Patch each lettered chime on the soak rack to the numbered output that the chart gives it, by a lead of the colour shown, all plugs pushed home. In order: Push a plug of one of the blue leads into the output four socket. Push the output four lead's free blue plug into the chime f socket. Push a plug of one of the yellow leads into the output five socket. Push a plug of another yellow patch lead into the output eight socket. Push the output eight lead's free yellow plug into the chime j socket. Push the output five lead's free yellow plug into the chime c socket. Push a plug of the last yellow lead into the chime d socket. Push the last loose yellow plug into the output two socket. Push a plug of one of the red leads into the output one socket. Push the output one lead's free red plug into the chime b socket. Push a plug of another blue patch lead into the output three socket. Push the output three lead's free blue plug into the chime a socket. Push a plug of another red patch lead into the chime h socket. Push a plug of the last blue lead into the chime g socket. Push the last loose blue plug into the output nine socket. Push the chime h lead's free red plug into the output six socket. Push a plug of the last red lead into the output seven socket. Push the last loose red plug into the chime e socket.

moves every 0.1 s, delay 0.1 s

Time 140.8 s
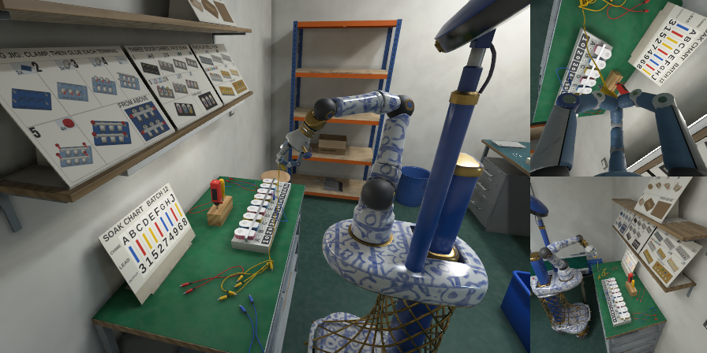C526 R515603496444582514420443517001t500491630i508502634m492501634e627557518

B497456501
B498462501
B498470500
B499479500
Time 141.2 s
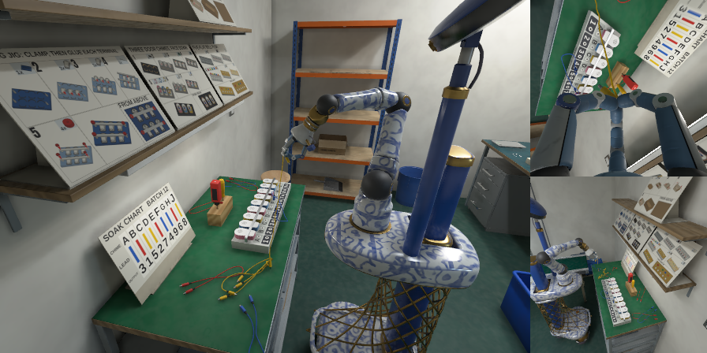C526 R520603513444582513420443517001t500491630i508502634m492501634e632557534

hold
hold
hold
hold
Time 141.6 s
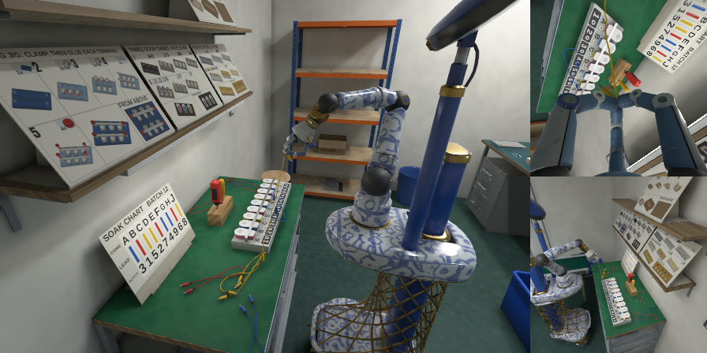C526 R521603516444582513420443517001t500491630i508502634m492501634e632557536

hold
hold
hold
hold
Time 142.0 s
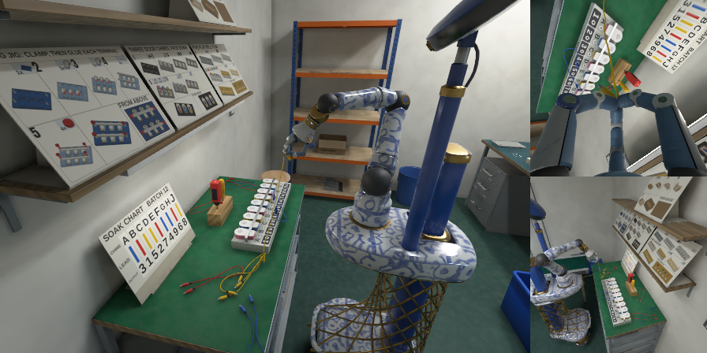C526 R521603516444582513420443517001t500491630i508502634m492501634e632557536

hold
Re506492484
Re511484467
Re512481457
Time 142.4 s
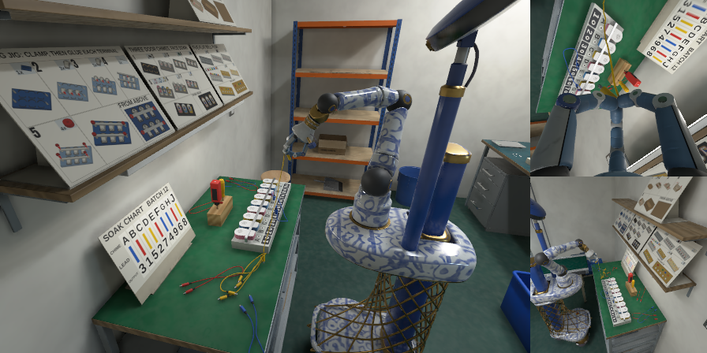C526 R521603516444582514420443517001t500491630i508502634m492501634e635554529

Re509483458
Re507485459
Re504487461
Re502490463
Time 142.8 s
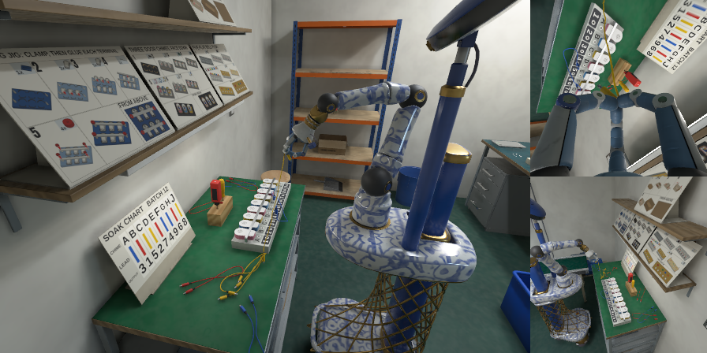C526 R521603516444582514420443517001t500491630i508502634m492501634e637547512

Re500492465
Re498493466
Re497494468
Re496495469
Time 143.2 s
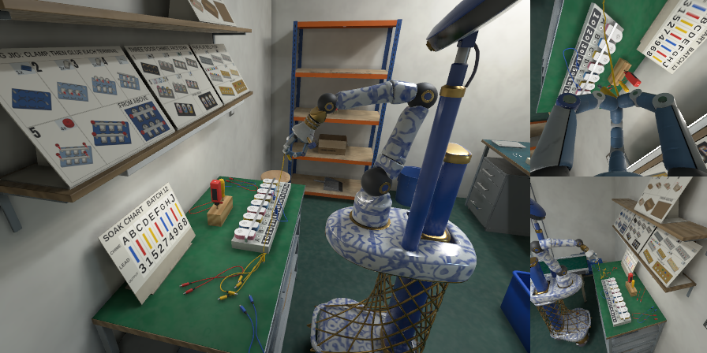C526 R521603516444582514420443517001t500491630i508502634m492501634e637544498

Re495496470
Re495497474
hold
hold
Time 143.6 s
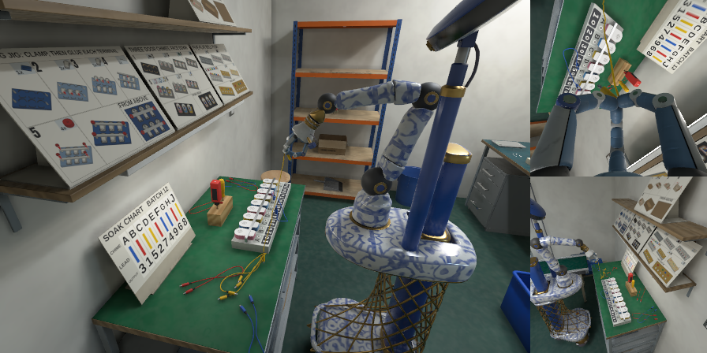C526 R521603516444582514420443517001t500491630i508502634m492501634e635543488

hold
R502498508
R504498518
R508507532499500498500
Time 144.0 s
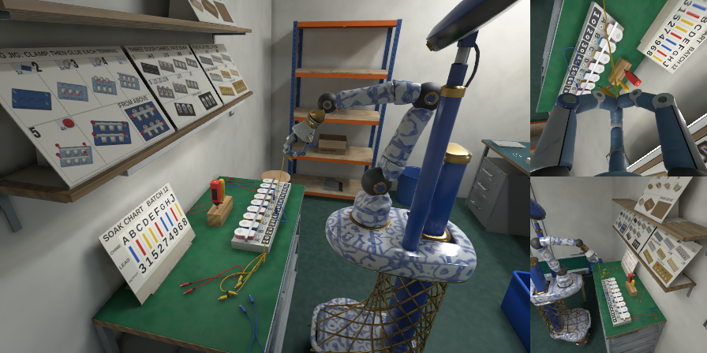C526 R522602519444582513420443517001t500491630i508502634m492501634e635543489

R510518541499500495500
R511524547498500493500
R512526549498501491500
R512527549499501490500
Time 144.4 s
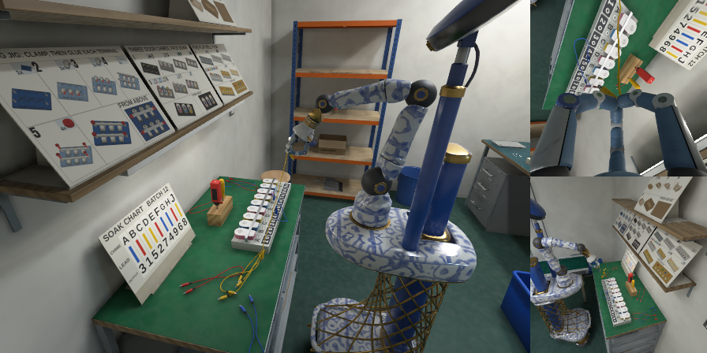C526 R527611537452587510415451518001t500491630i508502634m492501634e627541493

R512527549499501491500
R512528549499500491500
R512528550499500491500
R511528550499501490500
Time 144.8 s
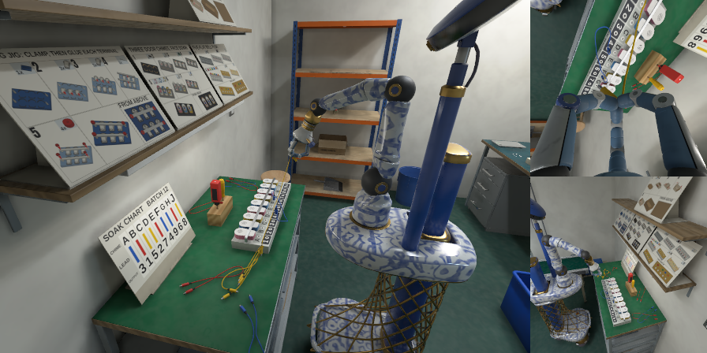C526 R532623557463593508409463519001t500491630i508502634m492501634e607538496

R511527550499501490500
R512527550499501491500
R512528550499501491500
R511526546499500493500
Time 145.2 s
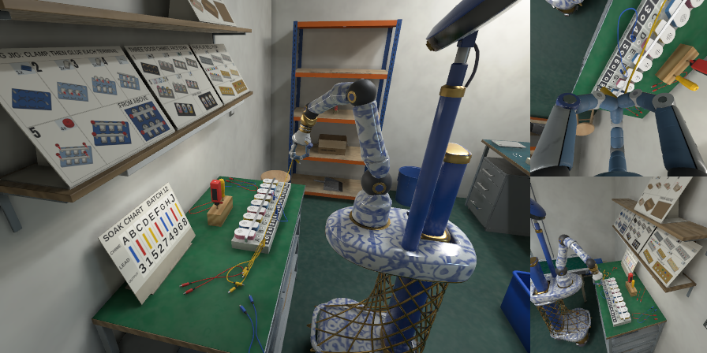C526 R538635578477597505405476521001t500491630i508502634m492501634e577544503

R510523540499500495500
R509517531500500497500
R506512521
R503506512i489496492m511497492
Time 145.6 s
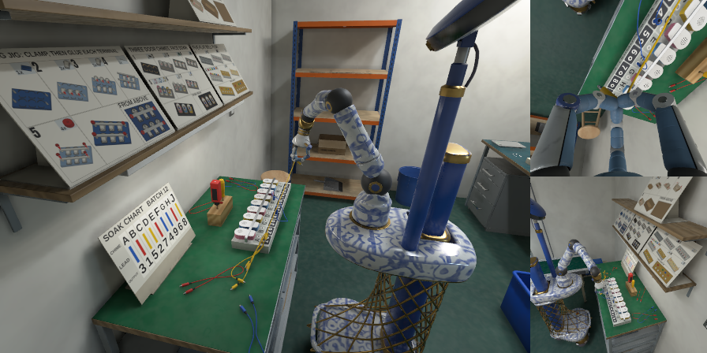C526 R541643591482598503404482520001t500491630i508502634m492501634e567552514

R501502506t500501500i490497494m510498494
hold
hold
Rt500502499m510497493
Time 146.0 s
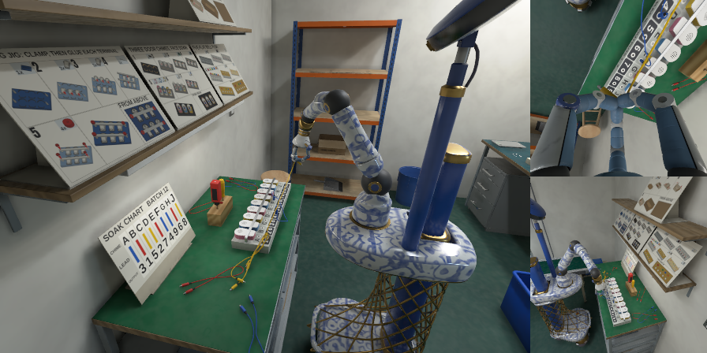C526 R541643593482598504404481520001t500491631i508502634m492502634e567552515

hold
hold
hold
hold
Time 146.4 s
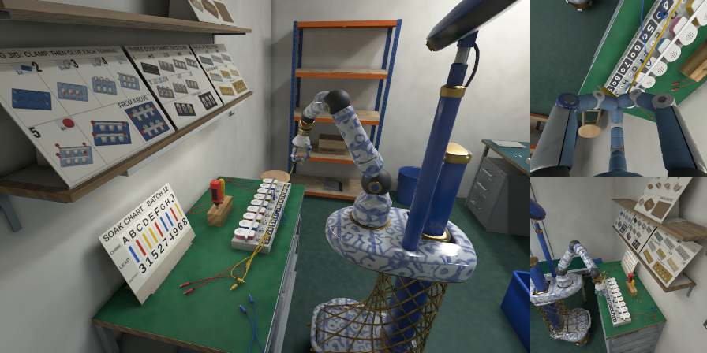C526 R541643593482598504404481520001t500491631i508502634m492502634e567552515

hold
hold
hold
hold
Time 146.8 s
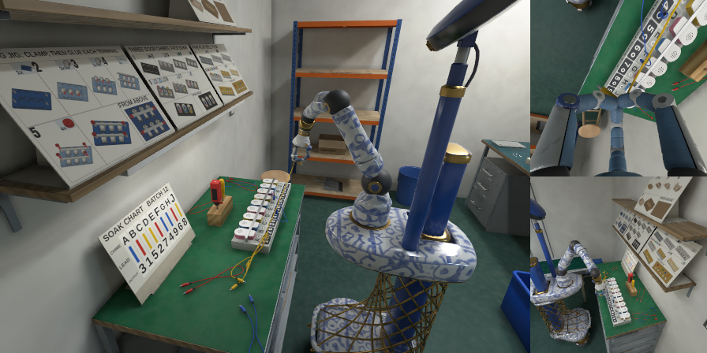C526 R541643593482598504404481520001t500491631i508502634m492502634e567552515

hold
hold
hold
hold
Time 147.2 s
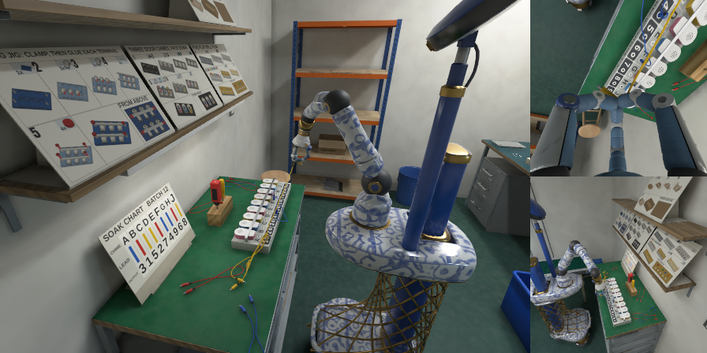C526 R541643593482598504404481520001t500491631i508502634m492502634e567552515

hold
hold
hold
hold
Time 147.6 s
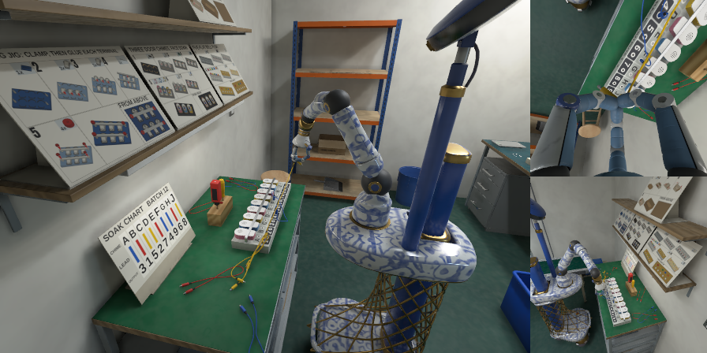C526 R541643593482598504404481520001t500491631i508502634m492502634e567552515

hold
hold
hold
hold
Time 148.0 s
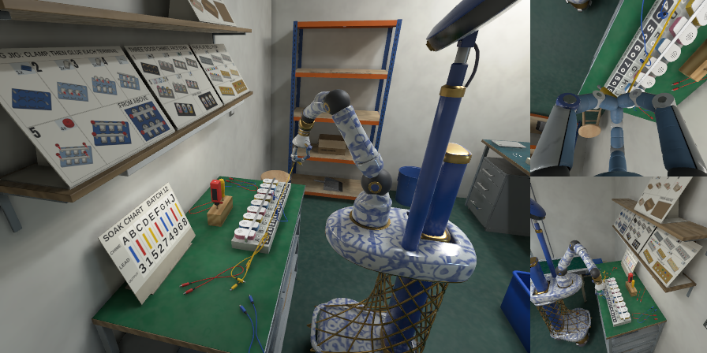C526 R541643593482598504404481520001t500491631i508502634m492502634e567552515

hold
hold
hold
hold
R496502495
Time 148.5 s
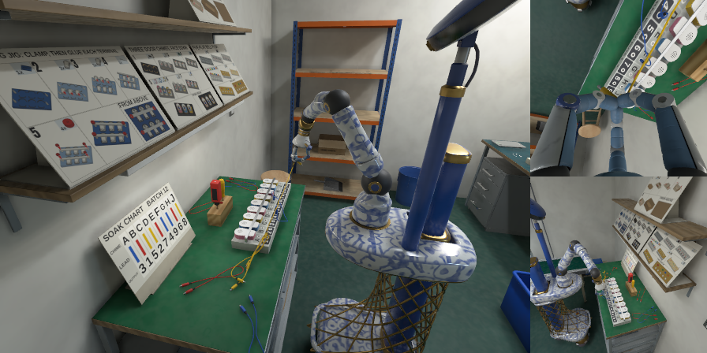C526 R541643593482598504404481520001t500491631i508502634m492502634e567552515

R491505489499497501500
R487515483496490502500
R484524480494483502500
R483530479497479495500
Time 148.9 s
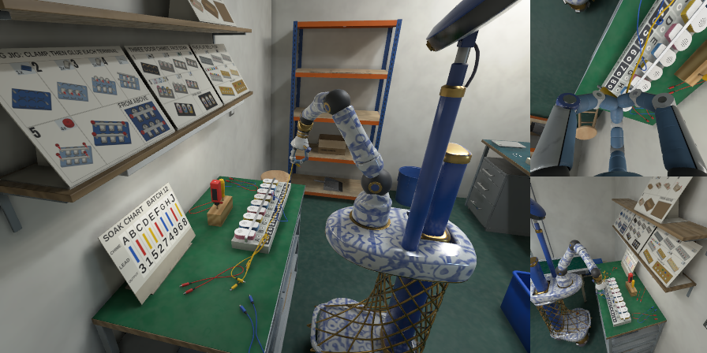C526 R538647588480598499403480512001t500491631i508502634m492502634e566553516

R482530479502477489500i489497493m511497493
R482531478503476492500t500503499i488496492m512497492
R483531479500477500500t500504498i487496491m513496491
R488527483494481513500
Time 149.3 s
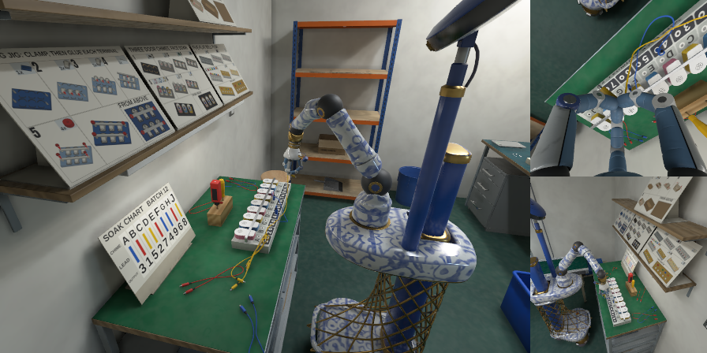C526 R530661579491599495403490479001t500491631i508502634m492502634e559557516

R491522486489484524500
R495517490486487530500
R495515492484489532500e521517548
R495516494484491533500e518527552
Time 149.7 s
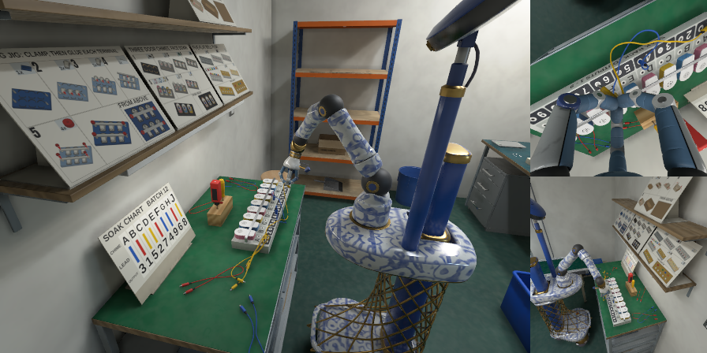C526 R526670572463590475418456463001t500491631i508502634m492502634e567561531

R494518494485492534500
R495522494488493530500
R495527493492494524500
R496527495496496514500
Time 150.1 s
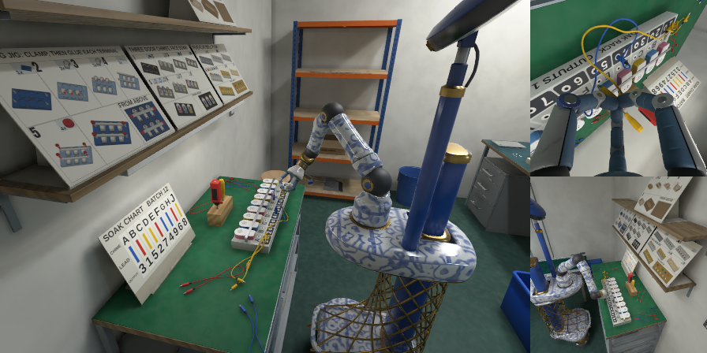C526 R523678569435561454449421466001t500491631i508502634m492502634e572576551

R498522498
R500514499
R500507500
hold
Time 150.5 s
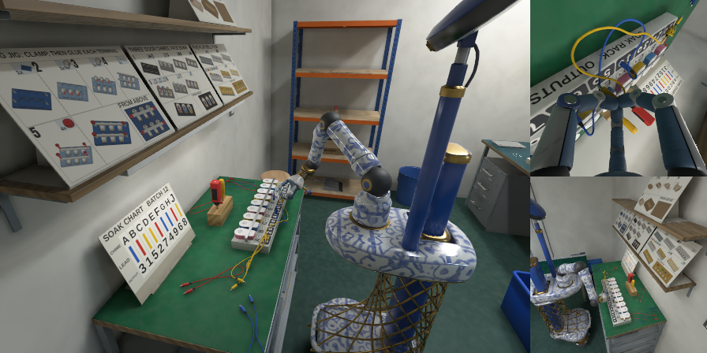C526 R522685567432554451457416467001t500491631i508502634m492502634e572583555

hold
hold
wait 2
R497501499499500501500
R495503499498501501500
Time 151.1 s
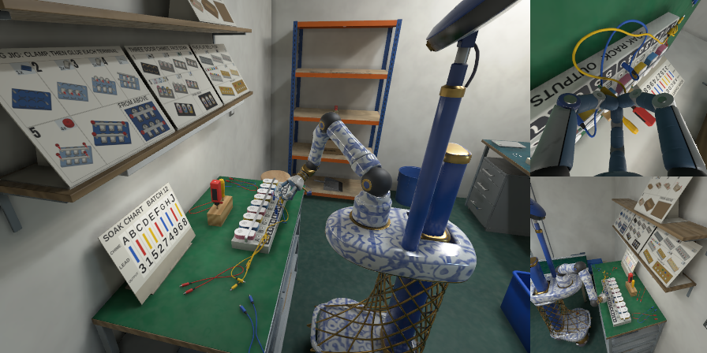C526 R521686567431554451457416467001t500491631i508502634m492502634e572583555

R494504498498501501500
R494504498498501502500
R494504498
R495505500
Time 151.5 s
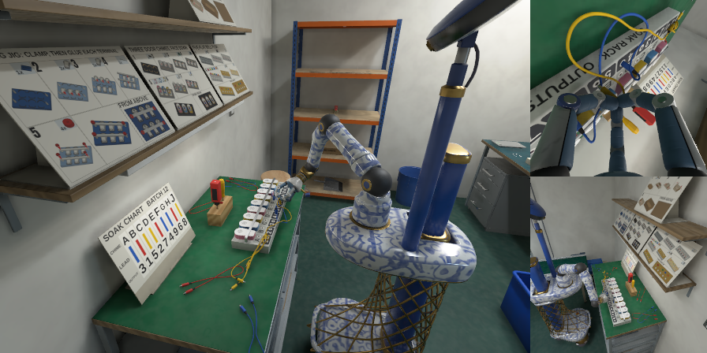C526 R518688567430551451458414470001t500491631i508502634m492502634e571586557

R495504500
R496504500
R496503500
R497503500
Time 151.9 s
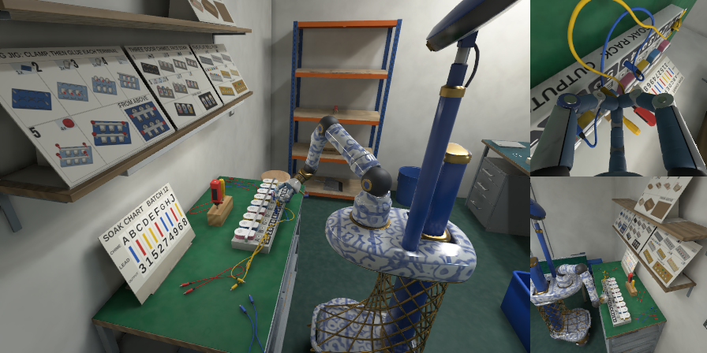C526 R516689567430551451458414470001t500491631i508502634m492502634e570587557

R497502499
R498503499i487495490
R499502500501500498500t500504498
R501502500502500496500
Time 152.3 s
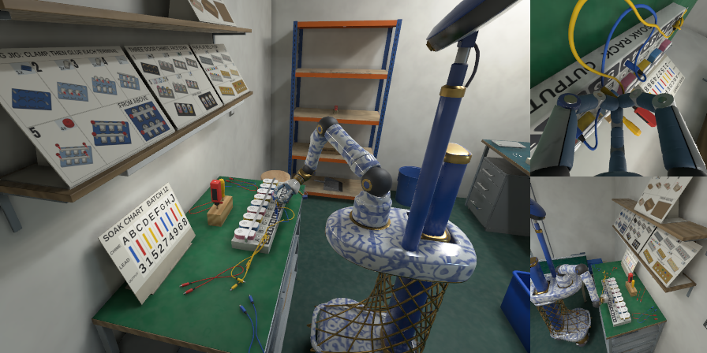C526 R516690567430552451458415470001t500491630i508502634m492502634e570587557

R502502500504500494500
R502502500506500492500
R502502500507500491500i486494490m514495490
R501502500507500491500
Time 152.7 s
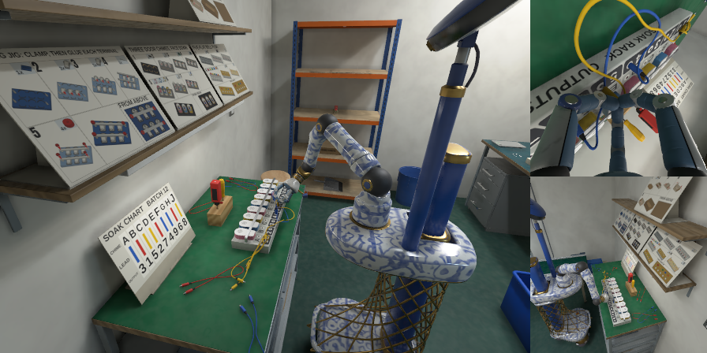C526 R517690567436562455450421464000t500492631i508503634m492503634e567583553

R501502501505500492500m514494490
R501502500503500494500
hold
R501502500501500498500
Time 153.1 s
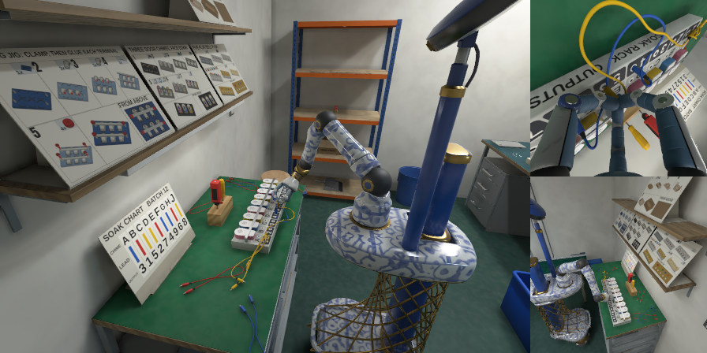C526 R517691567440569458444427460000t500492631i508503635m492503634e565580549

R501502501501500499500
Re496501498
hold
hold
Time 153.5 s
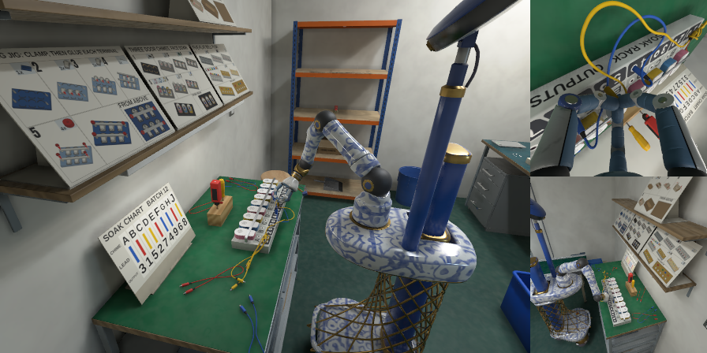C526 R517691567441569459444428460000t500492631i508503635m492503634e564580549

hold
R501503500
R500504500
R500505500
R500507500
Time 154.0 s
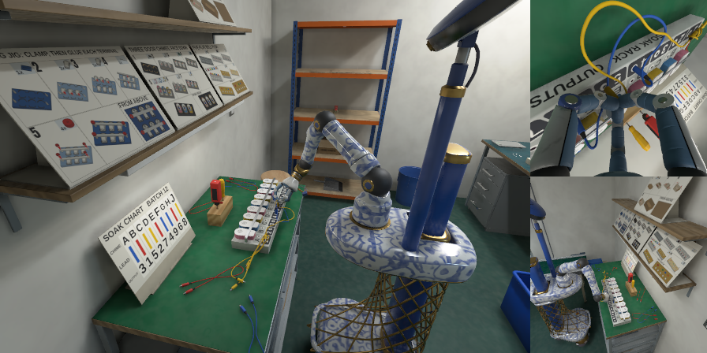C526 R517691567441569459444428460000t500492631i508503635m492503635e564580549

R501507500
R501507500
R501507500
hold
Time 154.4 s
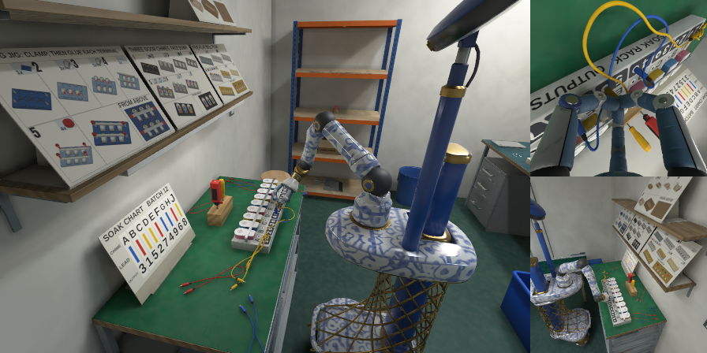C526 R517692567441569459444428460001t500493631i508504635m492504635e564580549

R501504500
R501502500t500503498
R501501500
R500501500
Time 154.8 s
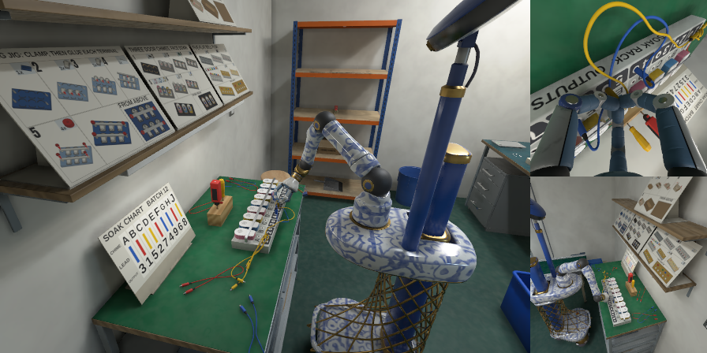C526 R517691567441569459444428460000t500493631i508503635m492503635e565580549

R500501500
hold
hold
R500502500
R499503500
